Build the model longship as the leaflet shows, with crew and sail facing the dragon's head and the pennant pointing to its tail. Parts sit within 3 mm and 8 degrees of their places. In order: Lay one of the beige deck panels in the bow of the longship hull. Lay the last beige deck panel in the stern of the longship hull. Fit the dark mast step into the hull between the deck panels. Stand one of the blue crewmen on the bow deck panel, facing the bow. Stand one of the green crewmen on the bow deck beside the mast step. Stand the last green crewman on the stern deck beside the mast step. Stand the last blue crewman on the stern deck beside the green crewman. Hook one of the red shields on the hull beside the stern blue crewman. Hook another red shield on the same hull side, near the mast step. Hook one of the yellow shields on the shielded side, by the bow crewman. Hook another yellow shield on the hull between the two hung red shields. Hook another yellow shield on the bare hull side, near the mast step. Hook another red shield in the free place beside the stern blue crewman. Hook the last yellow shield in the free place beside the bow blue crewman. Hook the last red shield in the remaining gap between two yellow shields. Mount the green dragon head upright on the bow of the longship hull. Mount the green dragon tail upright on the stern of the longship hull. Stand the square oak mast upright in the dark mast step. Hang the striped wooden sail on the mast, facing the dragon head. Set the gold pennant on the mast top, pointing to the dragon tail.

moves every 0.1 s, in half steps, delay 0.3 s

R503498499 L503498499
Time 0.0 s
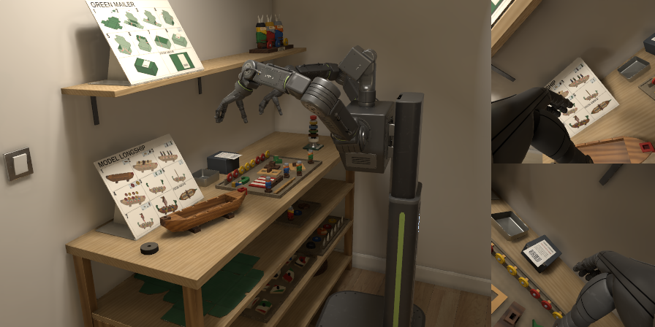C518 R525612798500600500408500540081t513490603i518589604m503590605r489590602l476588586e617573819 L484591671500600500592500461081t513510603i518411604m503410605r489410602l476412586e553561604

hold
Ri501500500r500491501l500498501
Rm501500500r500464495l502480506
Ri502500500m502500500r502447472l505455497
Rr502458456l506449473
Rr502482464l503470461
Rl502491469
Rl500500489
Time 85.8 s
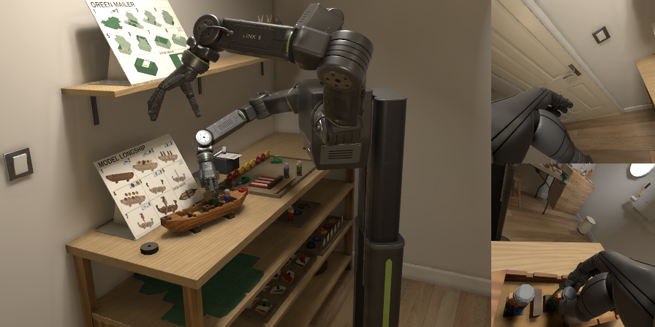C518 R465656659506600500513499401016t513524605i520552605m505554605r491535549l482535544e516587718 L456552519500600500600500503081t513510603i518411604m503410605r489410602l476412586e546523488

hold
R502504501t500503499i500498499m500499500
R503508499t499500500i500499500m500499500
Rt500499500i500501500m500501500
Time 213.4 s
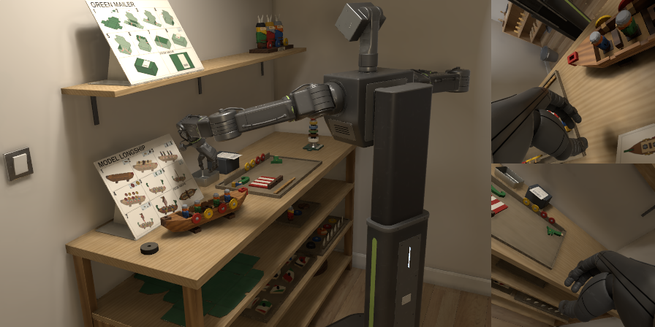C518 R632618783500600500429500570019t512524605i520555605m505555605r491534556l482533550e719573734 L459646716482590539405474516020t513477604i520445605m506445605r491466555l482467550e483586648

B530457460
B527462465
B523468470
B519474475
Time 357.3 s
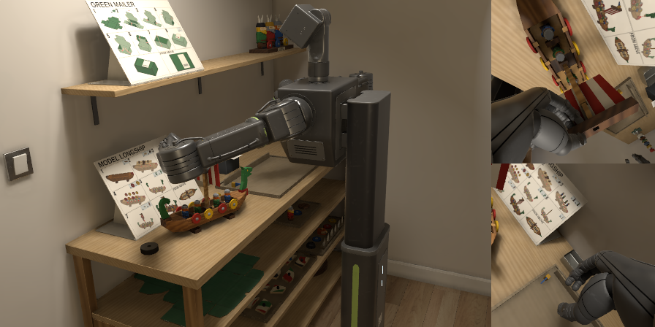C518 R515618726500600499403500524025t512521605i519558606m505558606r492534555l482533550e613572727 L460619645550497586490401502009t513472605i521451606m505450604r491464547l482465543e455586535

L502504497
L501508498
L501510498
L501512498i497512495m500506498
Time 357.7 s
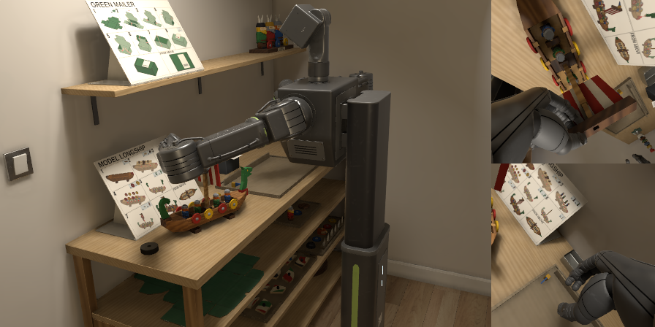C518 R515618726500600499403500524025t512521605i519558606m505558606r492534555l482533550e613572727 L460619645550496586490400502009t514472605i521451606m505450604r491464547l482465543e455586535

L501510498
L501510498
hold
L501504498
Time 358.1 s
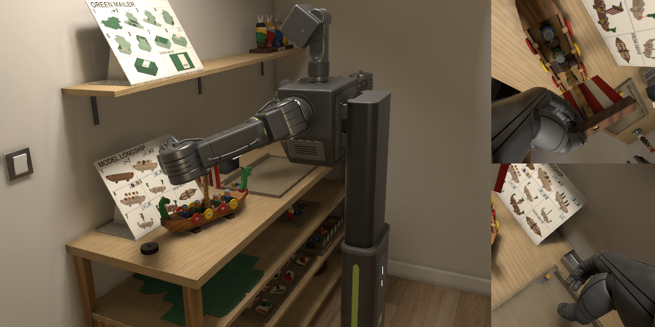C518 R515618726500600499403500524025t512521605i519558606m505558606r492534555l482533550e613572727 L460621645550496586490400501009t514472605i521451606m505450605r491464547l482465543e455587535

hold
hold
hold
L502504497501500503500
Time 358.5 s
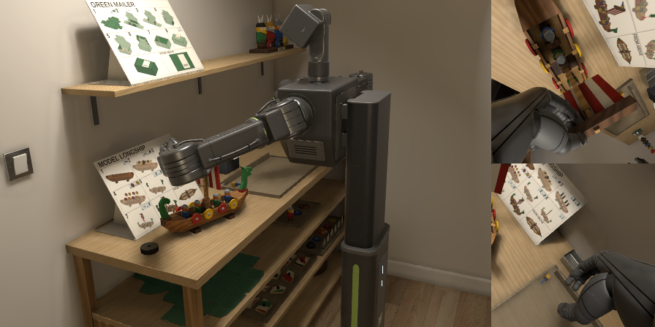C518 R515618726500600499403500524025t512521605i519558606m505558606r492534555l482533550e613572727 L460622645550496586490400501009t514472605i521451605m506450605r491464547l482465543e455588535

L502512497
L502516497502500504500
L501518498
L501516498502500504500
L501514498502500504500
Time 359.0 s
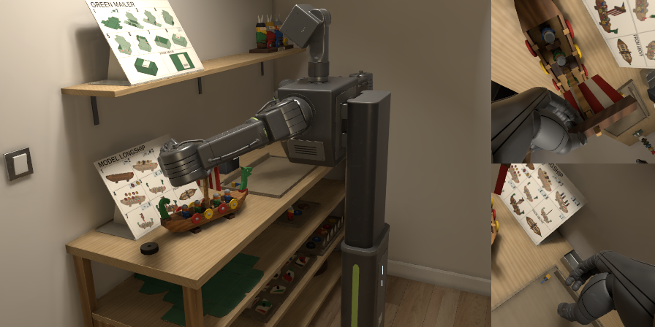C518 R515618726500600499403500524025t512521605i519558606m505558606r492534555l482533550e613572727 L460624645550497586492400501009t514472605i521451605m506450605r491464547l482465543e456588535

hold
L501504498
hold
hold
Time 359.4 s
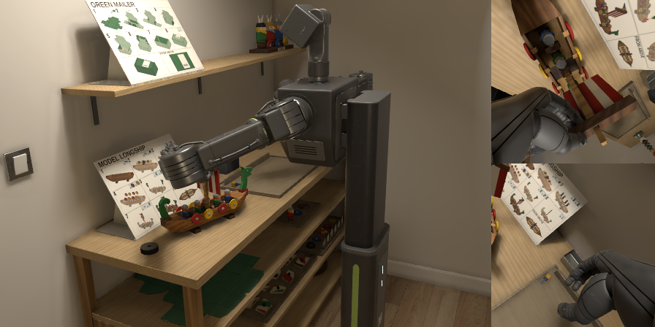C518 R515618726500600499403500524025t512521605i519558606m505558606r492534555l482533550e613572727 L460627645550496586494400500009t514472605i521451605m506450605r491464547l482465543e456590535

hold
Ri500502500m500499499
Rt500493501i499509501m499492495
Rt500482501i497520501m499482481
Rt501474500i495526499m500481468
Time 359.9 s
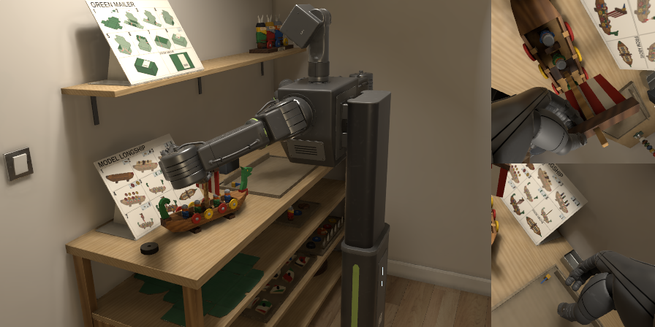C518 R515618726500600499403500524025t512521605i519558606m505558605r492534555l482533550e613572727 L460627645550496586494400500009t513472605i521451605m506450605r491464547l482465543e456590535

Rt501476498i495521497m500489469
Rt500485497m501497481
Rm501500490
Ri499502499m500499495
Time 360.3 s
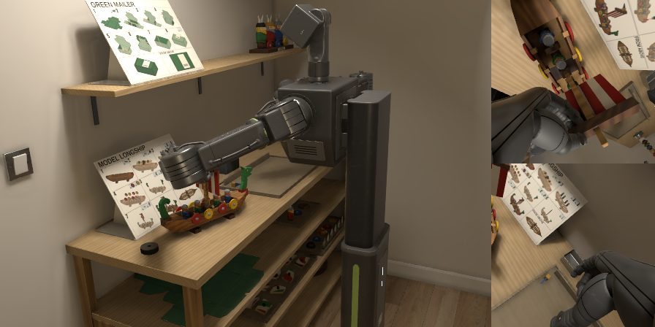C518 R515618726500600499403500524053t513496605i515585605m504537573r492534555l482533550e613572727 L460627645550496586494400500009t513472605i521451605m506450605r491464547l482465543e456590535

Rm500500497
hold
Rm500500499
hold
